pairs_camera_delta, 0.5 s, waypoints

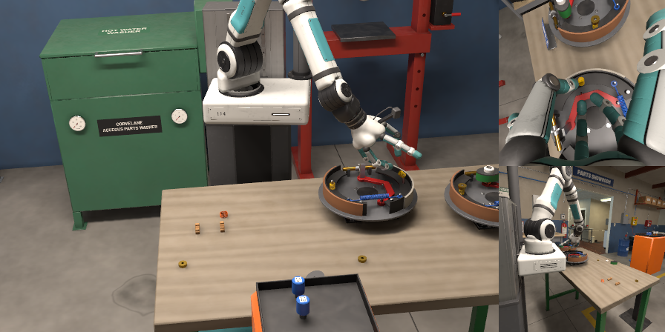R 390 -20 1780, 66 66 37, -70 71 -1, 29, tips 0 -23 146, 112 -37 129, 13 18 147, -14 18 147, -113 -36 129. Base. Camera 1006, -4 -88 -48

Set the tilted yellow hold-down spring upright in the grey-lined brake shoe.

position x=+4 y=+14 z=+12 rotation rx=+12.8 ry=+13.5 rz=+4.3 grip=+1 thumb thumb_x=+0 thumb_y=+0 thumb_z=+0 index index_x=+0 index_y=+0 index_z=+0 middle middle_x=+0 middle_y=+0 middle_z=+0 ring ring_x=+1 ring_y=+0 ring_z=+0 little little_x=+0 little_y=+0 little_z=+0 | base forward=+0 left=+0 turn_left=+0.0
